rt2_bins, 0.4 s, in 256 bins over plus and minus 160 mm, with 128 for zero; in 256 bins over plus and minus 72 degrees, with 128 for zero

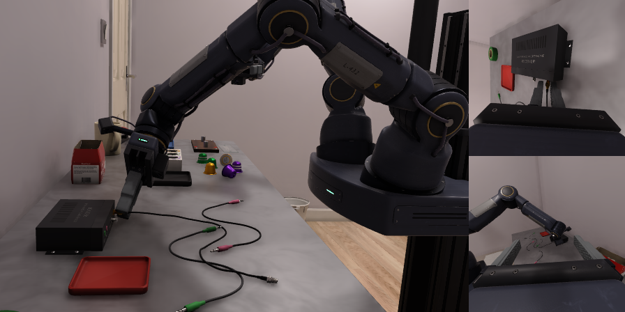R 397 -121 1074, 40 91 -7, 91 -40 1, 110. L 609 229 825, 26 62 -74, -1 -77 -64, 14. Camera 538 958 1058, -15 -97 -18, -99 14 6

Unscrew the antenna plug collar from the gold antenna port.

0 128 127 128 128 128 128 0 129 126 127 148 128 128 222
